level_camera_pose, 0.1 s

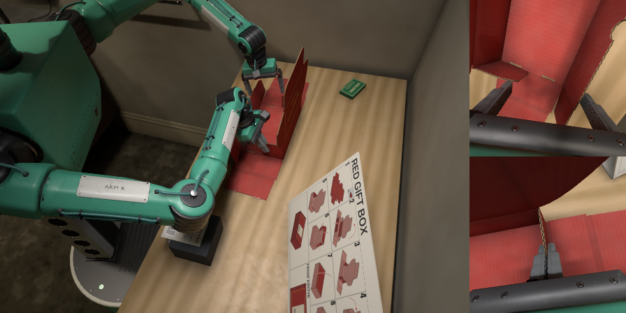R 31 860 671, 47 86 -19, -37 0 -93, 2. L 44 824 908, 21 98 -4, -96 21 21, 110. Base. Camera 905, -7 80 60, 100 8 0
R508715418547586481463500407002 L511706477521598496404521521110 B500500500

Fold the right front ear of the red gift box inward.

R507716418547586480463499407000 L511705477520598496404521520110
